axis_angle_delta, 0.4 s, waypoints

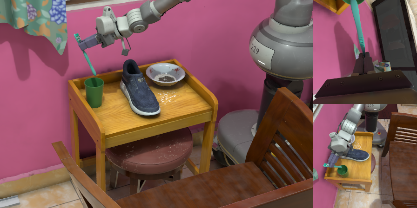R 812 -203 760, 79 -39 -47, 45 89 1, 6. Camera 1359 1437 1641, -39 -74 -55, -90 44 5

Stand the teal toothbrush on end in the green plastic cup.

position: 1.7 -0.5 -0.3; rotation: -0.40 -0.90 0.14 2.2; gripper: 0.0
